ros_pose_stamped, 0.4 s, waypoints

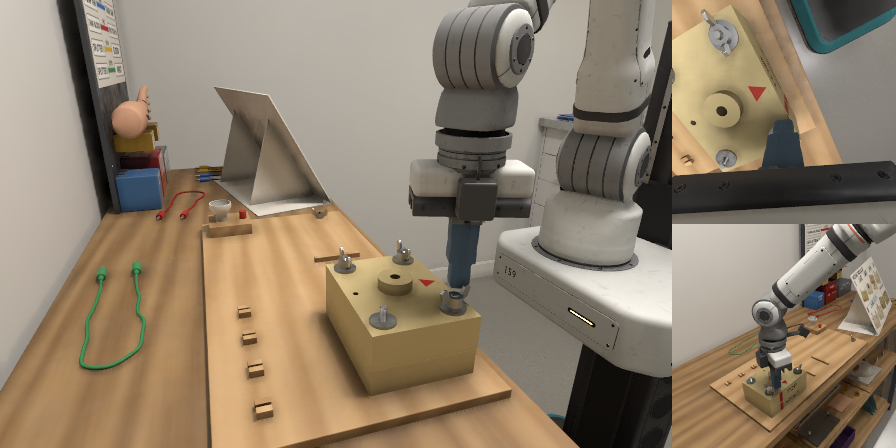R 436 170 115, 0 0 -100, -93 38 0, 0. Camera 692 520 328, -30 -89 -35, -95 32 0
pose: {position: {x: 0.4360, y: 0.1701, z: 0.1147}, orientation: {x: 0.558, y: -0.830, z: -0.002, w: 0.002}}
gripper: {position: 0.0000}

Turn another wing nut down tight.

pose: {position: {x: 0.4376, y: 0.2065, z: 0.1147}, orientation: {x: 0.616, y: -0.787, z: 0.001, w: 0.002}}
